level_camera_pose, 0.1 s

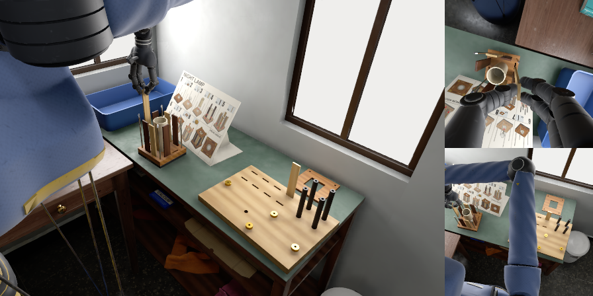R -284 549 1207, -6 100 3, -84 -7 54, 0, tips 0 -12 176, 15 10 178, -15 11 177. Camera 1611, 3 56 83, 100 -5 0
R429637552494600503416493554000t500500500i500500500m500500500

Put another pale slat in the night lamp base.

R429652551493600505423492563000t500518492i500486494m500488495
